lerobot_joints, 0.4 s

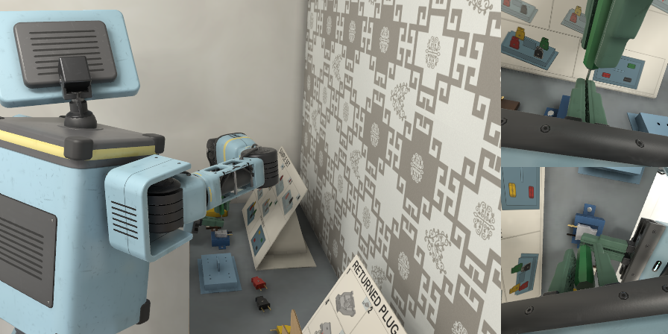R joints 101 11 -97 73 -89 83 -2, 522 -36 130, -1 -1 -100, -90 44 0, 26. L joints 25 6 -29 95 -129 32 -40, 519 -29 73, 63 -75 -20, -77 -64 0, 2. Torso joints 499. Base. Camera -632 -897 812, 79 51 -35, 55 -84 1
{"right_j1.pos": 100.5, "right_j2.pos": 11.3, "right_j3.pos": -97.2, "right_j4.pos": 73.1, "right_j5.pos": -89.2, "right_j6.pos": 83.0, "right_j7.pos": -2.1, "right_grip.pos": 23, "left_j1.pos": 24.9, "left_j2.pos": 6.1, "left_j3.pos": -28.6, "left_j4.pos": 95.1, "left_j5.pos": -128.7, "left_j6.pos": 32.0, "left_j7.pos": -39.5, "left_grip.pos": 2, "t1.pos": 499.0, "forward.pos": 0.0, "left.pos": 0.0, "turn_left.pos": 0.0}

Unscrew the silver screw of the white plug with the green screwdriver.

{"right_j1.pos": 100.6, "right_j2.pos": 11.0, "right_j3.pos": -96.9, "right_j4.pos": 72.7, "right_j5.pos": -89.4, "right_j6.pos": 83.0, "right_j7.pos": 19.7, "right_grip.pos": 23, "left_j1.pos": 24.9, "left_j2.pos": 6.1, "left_j3.pos": -28.6, "left_j4.pos": 95.1, "left_j5.pos": -128.6, "left_j6.pos": 32.0, "left_j7.pos": -39.5, "left_grip.pos": 5, "t1.pos": 499.1, "forward.pos": -0.1, "left.pos": 0.0, "turn_left.pos": 0.0}
